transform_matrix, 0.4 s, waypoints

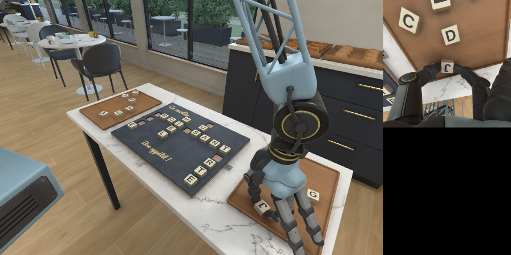R 397 -481 33, 0 -1 -100, -64 -77 1, 27, tips 0 -26 177, 30 125 157, 0 24 179, -30 124 157. Camera 58 -404 485, 76 29 -58, 36 -93 1
matrix: 0.770 -0.638 -0.001 0.397 -0.638 -0.770 -0.008 -0.481 0.004 0.007 -1.000 0.033; gripper: 0.027; thumb: 0.000 -0.026 0.177; index: 0.030 0.125 0.157; middle: 0.000 0.024 0.179; ring: -0.030 0.124 0.157

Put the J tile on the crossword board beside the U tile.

matrix: 0.773 -0.635 -0.001 0.397 -0.635 -0.773 -0.008 -0.481 0.004 0.007 -1.000 0.039; gripper: 0.012; thumb: 0.000 -0.024 0.176; index: 0.030 0.121 0.161; middle: 0.000 0.020 0.177; ring: -0.030 0.116 0.164
